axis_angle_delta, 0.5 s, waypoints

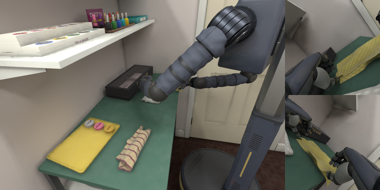R 423 -62 502, 52 -21 -83, 77 -31 56, 21, tips 15 29 124, 21 65 125, 4 65 125, -12 65 122, -28 67 109. L 600 58 499, 33 -45 -83, -48 67 -56, 21, tips 15 -29 124, 21 -64 125, 4 -65 125, -13 -65 122, -28 -66 110. Base. Camera -128 812 1021, 64 -59 -50, -70 -71 -6

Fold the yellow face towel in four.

right position: -0.5 0.5 1.4; gripper: 2.1; thumb: 0.0 0.0 0.0; index: 0.1 0.0 0.0; middle: 0.0 0.0 0.0; ring: 0.0 -0.1 0.0; little: 0.0 0.0 0.0
left position: -0.4 0.6 1.5; rotation: -0.30 0.17 -0.94 0.1; gripper: 2.1; thumb: 0.0 0.0 0.0; index: 0.0 0.0 0.0; middle: 0.0 -0.1 0.0; ring: 0.0 0.0 0.0; little: 0.0 0.0 0.0
base: 0.0 0.0 0.0
